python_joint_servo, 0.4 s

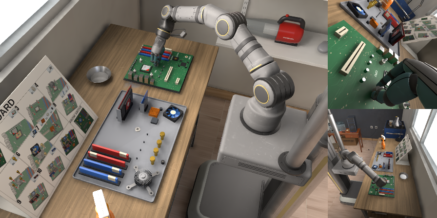R joints 42 61 15 55 25 79 -116, 525 -192 29, 3 3 -100, 26 97 4, 2, tips 13 30 105, 13 50 106, 5 37 56. Torso joints 490. Base. Camera 207 797 926, 18 -63 -76, -95 -31 3
arm.servo_j([0.725, 1.059, 0.259, 0.961, 0.433, 1.371, -2.025])
arm.gripper.move(0.002)
arm.move_thumb(0.013, 0.030, 0.105)
arm.move_index(0.013, 0.050, 0.106)
arm.move_middle(0.005, 0.037, 0.056)
torso.move(0.490)
base.move(0.000, 0.000, 0.000)

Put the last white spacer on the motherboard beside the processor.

arm.gripper.move(0.008)
arm.move_thumb(0.013, 0.025, 0.105)
arm.move_index(0.012, 0.054, 0.106)
arm.move_middle(0.005, 0.037, 0.058)
